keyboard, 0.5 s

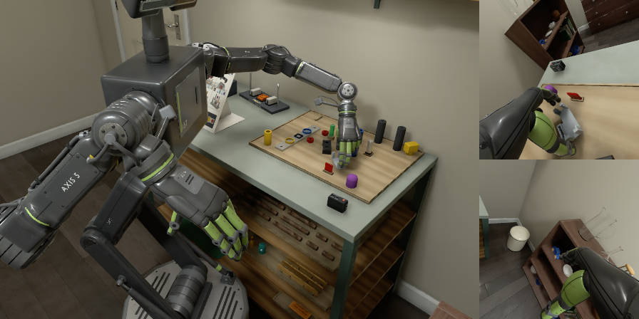R -60 443 448, 0 100 0, 96 0 -27, 96, tips 15 -12 123, 21 106 124, 4 106 125, -13 107 122, -28 104 102. L 356 744 1156, -1 100 0, 3 0 100, 87, tips 15 4 124, 24 -97 125, 6 -98 125, -10 -40 66, -21 -39 60. Base. Camera 801, -1 55 84, 100 1 0

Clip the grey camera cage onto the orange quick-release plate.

L> f10 x20 thumb 0 -8 0 index 0 7 0 middle -1 6 0
